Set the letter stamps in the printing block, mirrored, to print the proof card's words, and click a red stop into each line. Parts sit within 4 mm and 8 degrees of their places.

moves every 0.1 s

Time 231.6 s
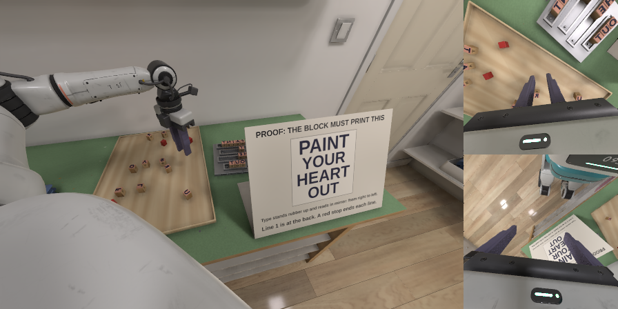C542 R567524264500600500418500557128e592475196 L452599361501600501584500445031e392532314 E534543

L436500484499473500500
L436500483499473500500
L438500484499473501500
L443500486499476501500e484523465
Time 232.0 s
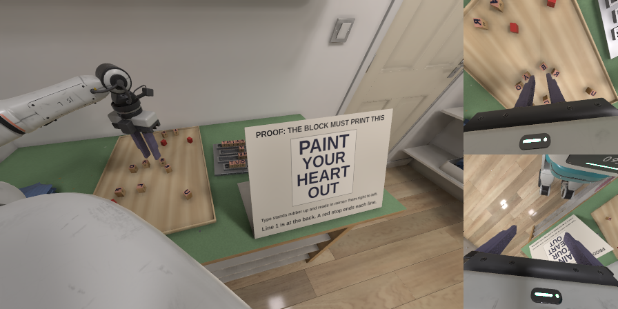C542 R567524264500600500418500557128e592475196 L425599354501600501599499483031e378543295 E534543

L451501487499479501500
L463504490499484501500
L474506494499489501500
L485508497500494501500e497499491
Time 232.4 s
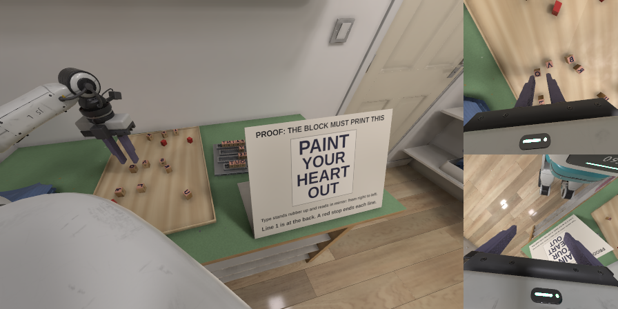C542 R567524264500600500418500557128e592475196 L408600350501600500600499508031e374550285 E534543

L493510498500497501500e497496493
L498508499
L500505501
L500503501
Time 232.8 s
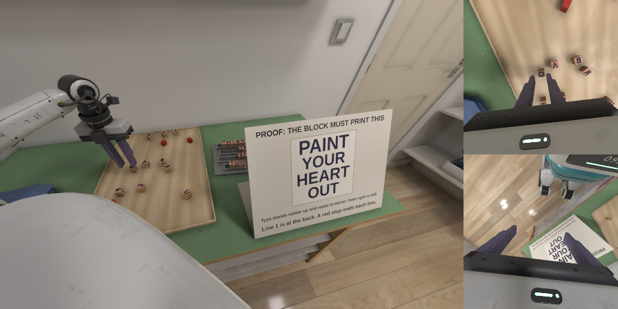C542 R567524264500600500418500557128e592475196 L406604349500600500599500510031e373549283 E534543

hold
hold
hold
L501505501
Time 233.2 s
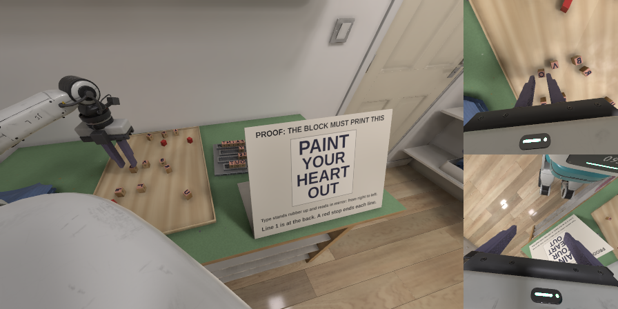C542 R567524264500600500418500557128e592475196 L406604349500600500599500510031e373549283 E534543

L502510503
L502513503
L501513501
L500511500
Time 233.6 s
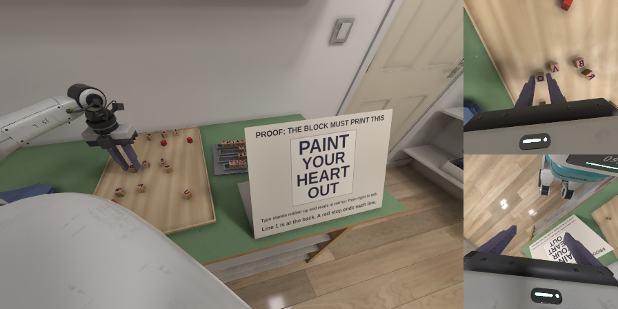C542 R567524264500600500418500557128e592475196 L407610350500600500599500510031e373548283 E534543

L500506500500500500469
L500503500
L500501500
hold
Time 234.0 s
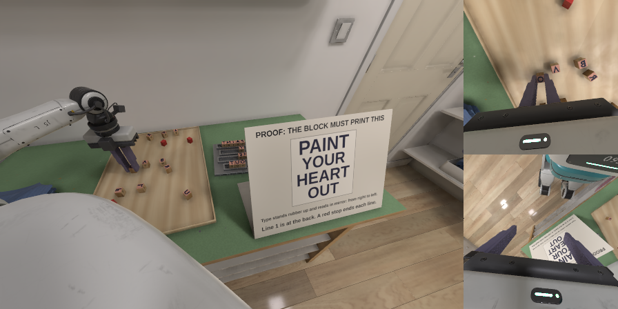C542 R567524264500600500418500557128e592475196 L407611350500600500599500510019e373548283 E534543

hold
hold
L500498500
L500491500
L500483500
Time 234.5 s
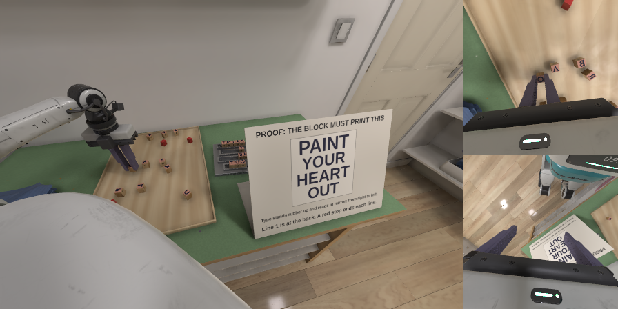C542 R567524264500600500418500557128e592475196 L407608350500600500599500510019e373548283 E534543

L500477500
L501474500500501500500e502501505
L509478502500504500500e503500509
L520484505500509500500
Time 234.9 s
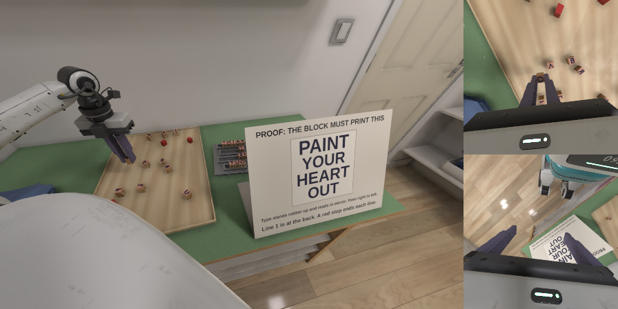C542 R567524264500600500418500557128e592475196 L408599351500600501600500508019e374548285 E534543

L537489510499517501500
L552493514500524500500
L559497515500527500500
L560499515500527499500
